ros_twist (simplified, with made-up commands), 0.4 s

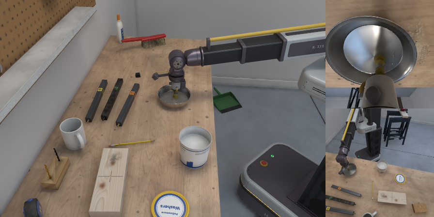R 473 619 12, 0 0 -100, 85 -53 0, 40. Camera -246 1276 746, 60 -49 -64, -63 -78 0

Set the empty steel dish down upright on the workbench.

twist: {linear: {x: -0.006, y: 0.006, z: 0.136}, angular: {x: 0.00, y: 0.00, z: 0.00}}
gripper: {position: 0.040}
